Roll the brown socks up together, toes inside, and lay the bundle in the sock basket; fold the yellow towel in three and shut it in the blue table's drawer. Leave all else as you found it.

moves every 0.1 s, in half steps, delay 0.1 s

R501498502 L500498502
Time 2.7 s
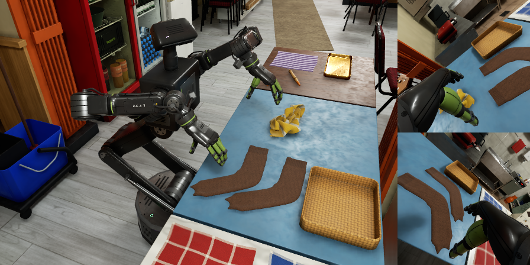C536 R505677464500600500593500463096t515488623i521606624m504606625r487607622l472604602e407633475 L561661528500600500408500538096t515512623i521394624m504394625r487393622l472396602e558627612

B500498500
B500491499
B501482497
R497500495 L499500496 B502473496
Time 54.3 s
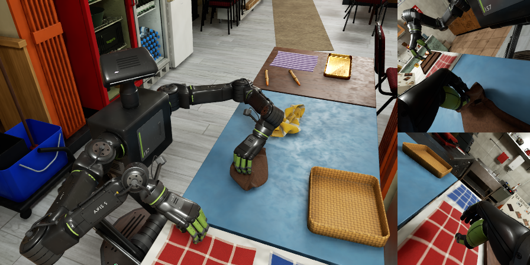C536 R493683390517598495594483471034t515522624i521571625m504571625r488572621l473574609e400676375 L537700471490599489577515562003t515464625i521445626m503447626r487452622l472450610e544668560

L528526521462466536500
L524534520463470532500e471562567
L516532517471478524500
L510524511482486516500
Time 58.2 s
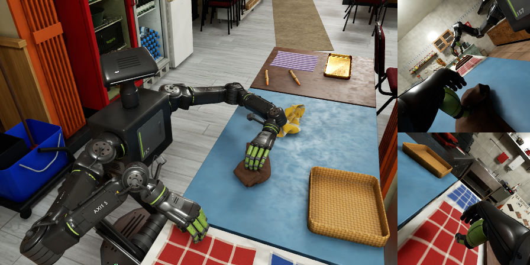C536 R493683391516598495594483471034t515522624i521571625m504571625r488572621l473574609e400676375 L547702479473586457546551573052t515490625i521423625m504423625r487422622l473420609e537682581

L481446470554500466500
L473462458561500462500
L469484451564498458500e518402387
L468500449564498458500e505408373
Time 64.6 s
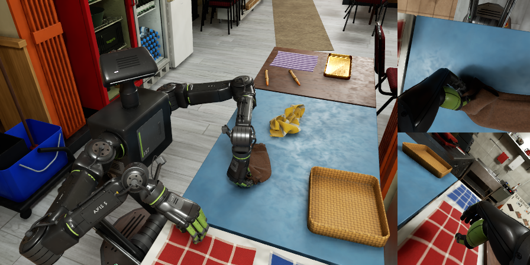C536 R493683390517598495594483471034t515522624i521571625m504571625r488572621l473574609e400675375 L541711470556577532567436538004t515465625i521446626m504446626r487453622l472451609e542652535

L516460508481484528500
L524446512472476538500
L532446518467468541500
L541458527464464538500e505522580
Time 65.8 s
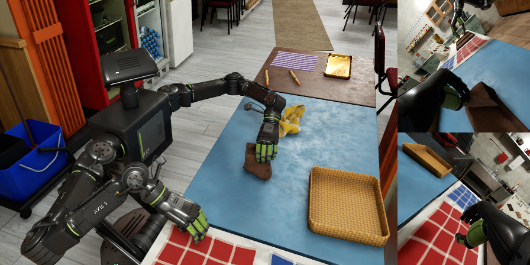C536 R493683391517598495594483471034t515522624i521571625m504571625r488572621l473574609e400676374 L556699483492595469530532590004t515465625i521446626m504447626r487453622l472451609e537672585

L505542530460472511500e448536569
L505534522472480505500e462526544
L501522511483490502500e480514522
L499508504494496500500e492506508
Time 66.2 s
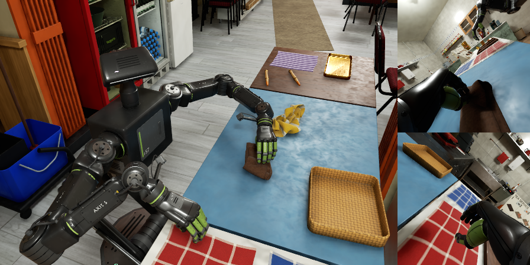C536 R493683391517598495594483471034t515522624i521571625m504571625r488572621l473574609e399676375 L557706488493582443509558581004t514465625i521446626m504447626r487453622l472451609e526681600

hold
hold
hold
hold
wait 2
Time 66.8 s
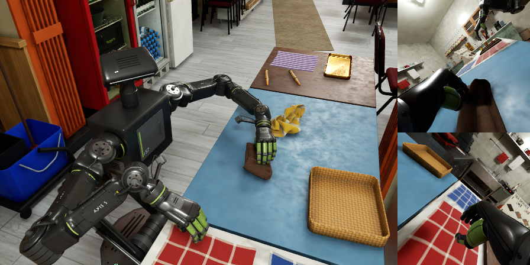C536 R493683391517598495594483471034t515522624i521571625m504571625r488572621l473574609e400676375 L557708489495579439507561579004t514465625i521446626m504447626r487453622l472451609e525681601

Lt501501500i500497500m500497500r499495501l499495502
Lt501511500i500486501m500485501r499485501l497483503
Lt501518500i500482500m500477500r499468501l500471501
Lt500518499i500479499m500482499r500477500l501476499
Li500486499m500487499r502488498
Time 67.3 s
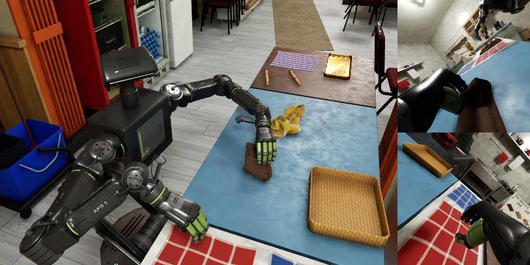C536 R493683391517598495594483471034t515522624i521571625m504571625r488572621l473574609e400676375 L557708489495579439507561579032t515478625i521432626m504430626r486431624l470429611e525681601

L500498502t500507500r501494498l502493498
Lt500506500l501496499
hold
Lt500506500
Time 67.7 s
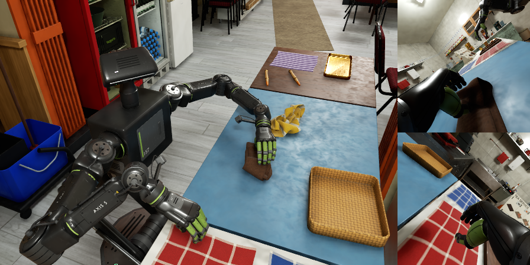C536 R493683391517598495594483471034t515522624i521571625m504571625r488572621l473574609e399676375 L557708489495579439507561579047t515483624i521421625m504421625r487422622l472419609e525681601

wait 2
L501498504t500506501
hold
L501496504t500506501
L501496504
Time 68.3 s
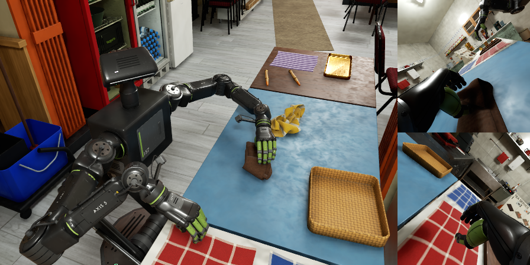C536 R493683391517598495594483471034t515522624i521571625m504571625r488572621l473574609e399676375 L557707490495579439507561579049t515485624i521421625m504421625r487420621l472418609e525681601

L500496506
L500496506
L500492508502500500500
L500484515506500500500t500502499
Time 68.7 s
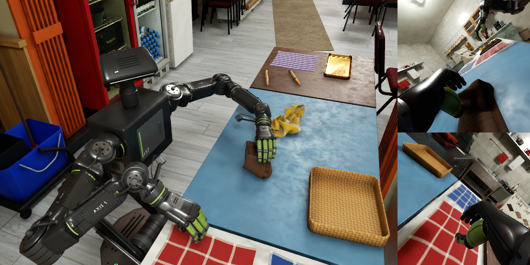C536 R493683391517598495594483471034t515522624i521571625m504571625r488572621l473574609e399676375 L558707491495579439507561579052t515488625i521421625m504421625r487420621l472418609e524681602

L501474519513500499500t500501499
L500460510527502499500t500497500
L499448498542502498500t500496500
L498444477557500496500
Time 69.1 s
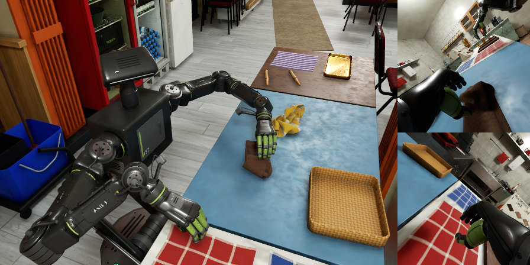C536 R493683391517598495594483471034t515522624i521571625m504571625r488572621l473574609e400676375 L558702494495585448508552585053t515489624i521421625m504421625r487420621l472418609e525676602

Re500498500 L498452458568498492500e565432405
L497470439574498492500e570422369
L495488429576498492500e560422342
L492502426574500492500e541428329
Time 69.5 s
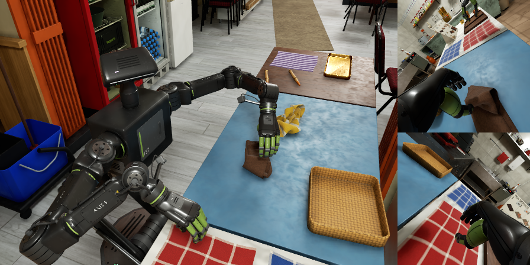C536 R493683391516598495594483471034t515522624i521571625m504571625r488572621l473574609e399675375 L557694489498599486509514599050t515486624i521421625m504421625r487420621l472418609e538663583

L491510428570500493500e517438325
L491508444553500493500
L493504463536500495500
L496502484519500499500
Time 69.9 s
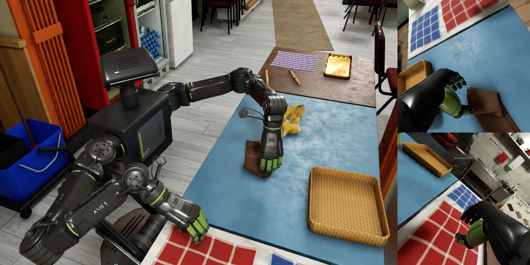C536 R493683390516599495594483471034t515522624i521571625m504571625r488572621l473574609e400676375 L556695474503590543508457590050t515486624i521421625m504421625r487420621l472418609e543650548

hold
hold
hold
L495502505502512499500
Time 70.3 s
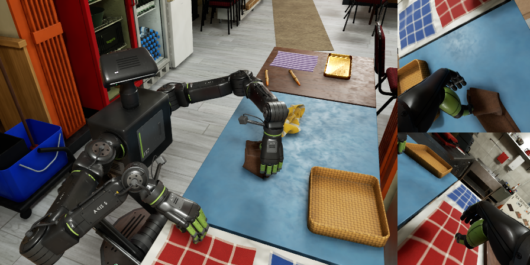C536 R493683391517598495594483471034t515522624i521571625m504571625r488572621l473574609e400676375 L556695472503586551507449586050t515486624i521421625m504421625r487420621l472418609e542649541

L487508511507526496500
L481514518510542494500
L478518523514552495500
L475520525516554494500
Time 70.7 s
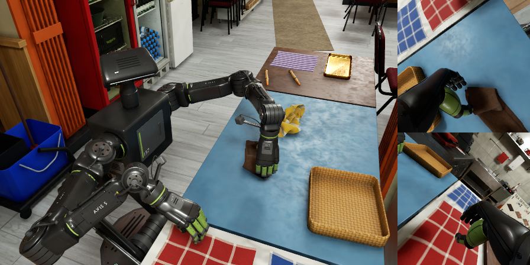C536 R493683390517598495594483471034t515522624i521571625m504571625r488572621l473574609e399676375 L554696474512584552517446582050t515486624i521421625m504421625r487420621l472418609e542650541

L478524523514548493500e500498500
L487532519509534496500
L498538516504518499500
L508536518
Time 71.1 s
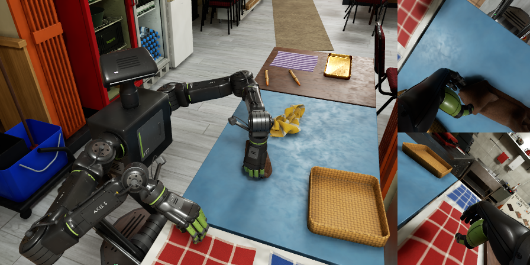C536 R493683390517598495594483471034t515522624i521571625m504571625r488572621l473574609e399675375 L551702478537577552544436564050t515486624i521421625m504421625r487420621l472418609e543650542

L511526521
L511512521
L510502519
hold
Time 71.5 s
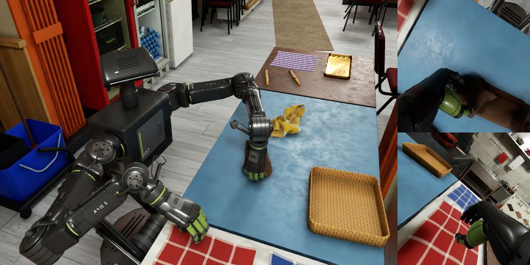C536 R493683391516598495594483471034t515522624i521571625m504571625r488572621l473574609e399675375 L553708482538577551545436562050t515486624i521421625m504422625r487420621l472418609e544654545

L503500505
Lm501499500
Lm501498500
Lt500495500i500505500m500504500r500505500l500506500
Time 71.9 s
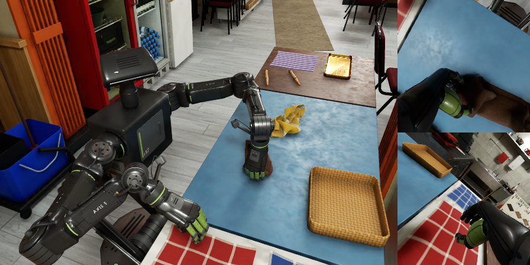C536 R493683390517598495594483471034t515522624i521571625m504571625r488572621l473574609e399675375 L554709483538577551545436562050t515486624i521421625m504422625r487420621l472418609e544654546

hold
Lt500495500i500505500m500504500r500505500
Lt500496500i500505500m500505500r500505500l500505500
Lt500496500i500505500r500505500l500505500
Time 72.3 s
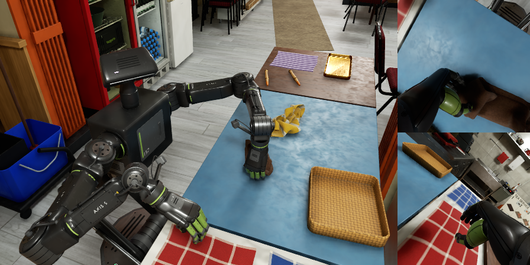C536 R493683390517598495594483471034t515522624i521571625m504571625r488572621l473574609e399675375 L554709483538577551545436562040t515481624i521426625m504426625r487426622l472424609e544654546

Lt500496500i500504500m500504500r500505500l500505500
Lt500496500i500505500m500505500r500505500l500505500
Lt500496500i500505500r500505500l500505500
Lt500496500m500505500r500505500l500505500
